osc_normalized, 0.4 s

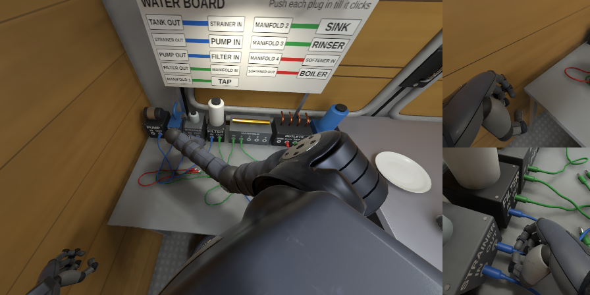R 571 -299 35, 51 -21 -83, -71 -65 -27, 0, tips 18 37 105, 19 55 108, 6 43 72, -10 41 64, -21 39 58. L 369 242 152, 18 -46 -87, -93 -36 0, 14, tips 17 -27 106, 17 -67 108, 7 -43 75, -10 -40 66, -22 -39 59. Base. Head -43 54. Camera 103 -49 703, 43 -40 -81, -68 -73 0

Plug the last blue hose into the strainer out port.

[0.017, -0.014, 0.003, 0.000, 0.000, 0.000, 1.00, 0.004, 0.021, -0.014, 0.007, -0.021, -0.016, 0.000, 0.000, -0.018, 0.000, 0.000, -0.021, 0.005, 0.003, -0.010, 0.000, 0.000, 0.000, 0.000, 0.000, 0.000, 0.71, 0.000, 0.000, 0.000, 0.000, 0.000, 0.000, 0.000, 0.000, 0.000, 0.000, 0.000, 0.000, 0.000, 0.000, 0.000, 0.000, 0.000, 0.000, 0.000, 0.000]
